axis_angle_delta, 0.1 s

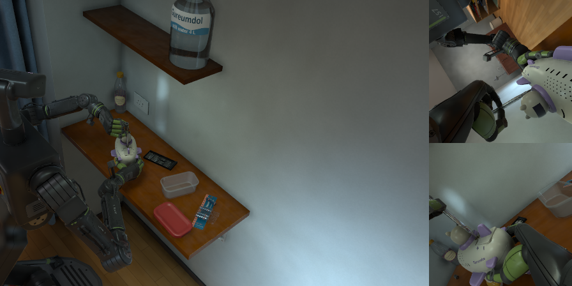R 463 20 81, 44 88 -20, 89 -45 -1, 73, tips 15 3 125, 21 92 125, 4 90 125, -12 85 121, -28 104 102. L 474 21 235, 74 -65 -19, 67 73 9, 0, tips 18 -37 106, 19 -54 107, 7 -46 62, -10 -43 55, -22 -42 50. Base. Camera -292 -1062 1271, 61 49 -62, 71 -70 14

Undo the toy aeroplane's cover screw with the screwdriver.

right position: 0.0 0.0 0.0; rotation: -0.43 -0.90 -0.09 0.2; gripper: 5.8; thumb: 0.4 5.4 -1.3; index: -0.1 -3.7 -0.4; middle: 0.0 -1.9 -0.3; ring: 0.0 0.0 0.0; little: 0.0 0.1 -0.1
left position: 0.1 0.1 -0.8; rotation: -0.20 0.68 0.70 1.0; gripper: 0.0; thumb: 0.2 -1.2 -0.5; index: 0.4 1.6 -1.4; middle: 0.0 0.0 0.0; ring: 0.0 0.0 0.0; little: 0.1 0.0 0.1
